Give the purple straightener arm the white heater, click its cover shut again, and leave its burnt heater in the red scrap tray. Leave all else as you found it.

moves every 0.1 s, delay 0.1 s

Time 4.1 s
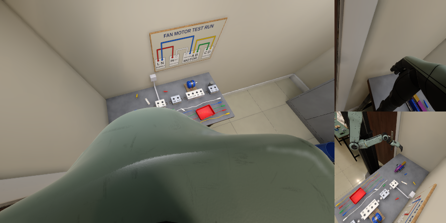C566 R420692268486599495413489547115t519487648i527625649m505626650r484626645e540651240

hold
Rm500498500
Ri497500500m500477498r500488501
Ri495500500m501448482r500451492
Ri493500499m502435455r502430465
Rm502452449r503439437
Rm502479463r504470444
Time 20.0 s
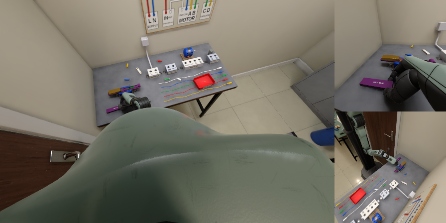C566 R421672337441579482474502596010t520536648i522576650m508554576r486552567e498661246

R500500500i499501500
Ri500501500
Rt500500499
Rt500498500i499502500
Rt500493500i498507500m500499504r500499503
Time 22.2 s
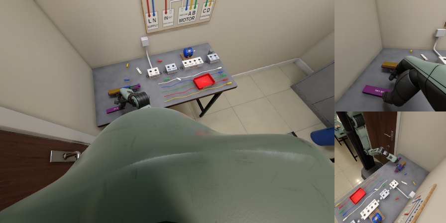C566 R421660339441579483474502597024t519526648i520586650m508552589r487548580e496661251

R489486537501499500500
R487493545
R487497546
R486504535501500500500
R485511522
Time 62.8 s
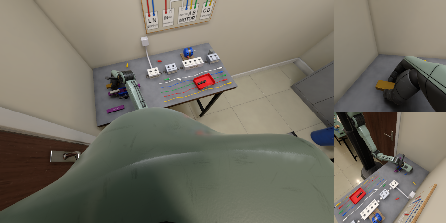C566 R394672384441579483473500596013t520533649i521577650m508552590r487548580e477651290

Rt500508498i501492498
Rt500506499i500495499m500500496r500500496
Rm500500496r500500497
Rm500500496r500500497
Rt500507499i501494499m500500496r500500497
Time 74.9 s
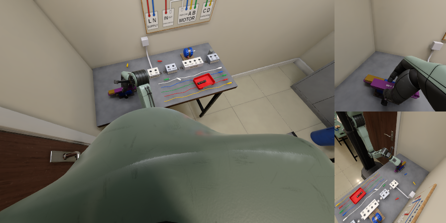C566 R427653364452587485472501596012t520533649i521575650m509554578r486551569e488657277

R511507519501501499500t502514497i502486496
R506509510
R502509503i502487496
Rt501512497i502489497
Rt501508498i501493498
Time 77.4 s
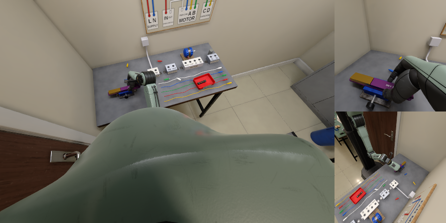C566 R432662371449585486472498596013t521533649i521575650m508553578r486551570e490657278

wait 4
Rt500504499i500497499
Rt500501500i500499500
Rt500499500i500501500
hold
Rt500499500i500501500
Rt500498500i500501500
Rt500495500i499505500
Rt500493500i499509500m500500502r500498505
Rt499496500i499507500m500502505r500498507
Rt499499499m500499508r500498508
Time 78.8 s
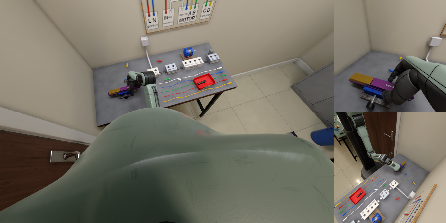C566 R432662371449585487472498596021t521527649i520582650m508553579r486550571e490657278

hold
Rm500499505r500500503
R500498500
R500495500m500500502
R500491502
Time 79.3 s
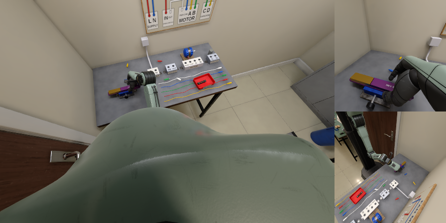C566 R432661371449585487472498596024t520526648i520586650m508552588r486549579e490657278

R499486505m500500501
R497488510r500500501
R495494516
R496501516
R498504510
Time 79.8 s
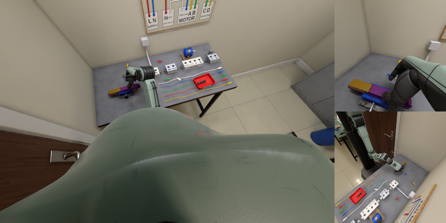C566 R430656377449585486471498596024t520526648i520586650m508552589r486549580e488655285

R500505503500500500500
R500502500
hold
hold
hold
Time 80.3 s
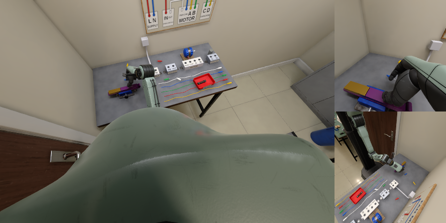C566 R430658378449585486471499596024t520526648i520586650m508552589r486549580e488655286

R500503500
R500506500
R500507500t499500500
R500509500
R499512500t497500501
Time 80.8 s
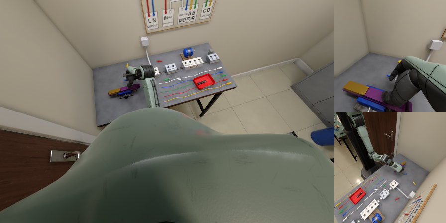C566 R430659379449585486471498596023t522526648i520586650m508552589r486549580e488655286

R498514499
R498516499t494500501
R497518499t493500501
Rt491499500
Rt490499500
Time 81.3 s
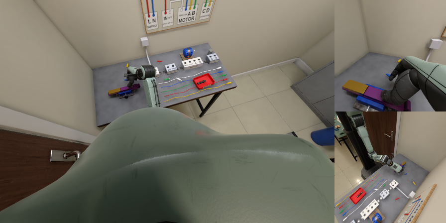C566 R431659379449585485471499596022t525528649i520586650m508552589r486549580e488655286

Rt488498500
Rt487499500
R498503502500500500500t486499500
R497505500t485498500
R496508499503501500500t487498500
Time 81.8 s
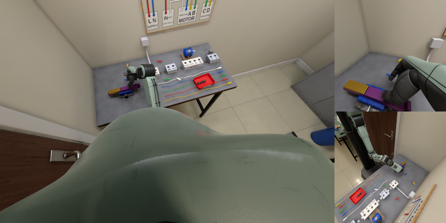C566 R431658379449584484471501596024t519526649i520586650m508552589r486549580e489654287

R498501497
R500490498
R505477500t493493499i500504499
R514467499501500502500t504492500i499507500
R526465496499499503500t508490500i499510500
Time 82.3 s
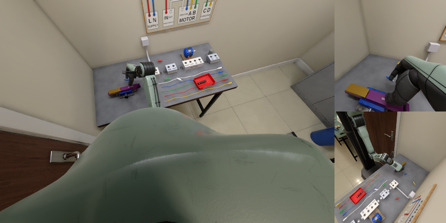C566 R432651378449585486472499596027t510524648i520587650m508552589r486549580e489654287

R534468495498499504500t509490500i500511500
R534472496498499504500t505489500i500511500
R532476497498499503500t502489500i500511500
R527479497499499503500t501489500i500511500
R521483497499499502500t501489500i500511500
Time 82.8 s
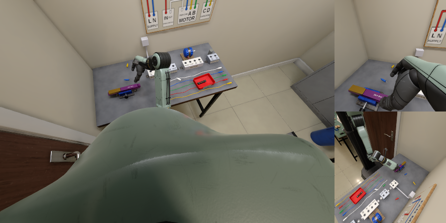C566 R450634375443580484471499596054t519506649i519606650m508552589r486549580e496651295

R514489498499499501500t500488500i500511500
R508493500499499501500t500488500i500511499
Rt500489499i500510498
Rt500492498i500508498
Rt500496499
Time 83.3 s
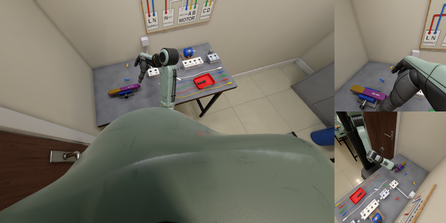C566 R455631375442579482470499595078t519490648i519622649m508552589r486549580e498650298

hold
hold
hold
hold
hold
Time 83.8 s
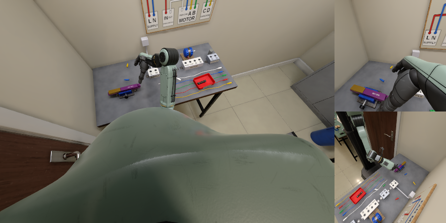C566 R454631375442579482470499595083t519487647i519625648m508552589r486549580e498650298

hold
hold
hold
hold
hold
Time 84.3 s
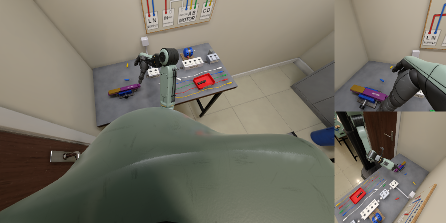C566 R454631375442579482470499595083t519487647i519625648m508552589r486549580e498650298

done
